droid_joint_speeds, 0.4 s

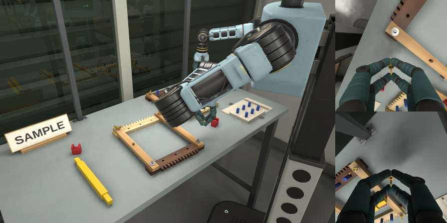R joints 40 67 -51 87 -108 80 -14, 463 -435 101, 1 -1 -100, -88 -48 0, 0, tips 19 -7 130, 19 7 131, -19 4 130, -19 -5 130. L joints 51 26 -89 121 -128 93 102, 278 21 88, 0 -1 -100, 99 15 0, 0, tips 19 6 130, 19 -8 130, -19 -4 130, -19 5 130. Torso joints 801. Base. Camera 31 874 641, 38 -78 -50, -90 -44 1

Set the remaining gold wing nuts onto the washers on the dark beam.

[0.01, -0.04, -0.16, 0.65, -0.13, 0.09, -1.03, 1.00, 0.000, 0.000, 0.000, 0.000, -0.003, 0.000, 0.000, -0.002, -0.002, 0.000, 0.002, 0.000, -0.07, 0.64, 0.46, 0.02, 0.21, -0.07, 0.58, 1.00, 0.000, 0.000, 0.000, 0.000, 0.000, 0.000, 0.000, 0.000, 0.000, 0.000, 0.000, 0.000, 0.000, 0.000, 0.000, 0.000]
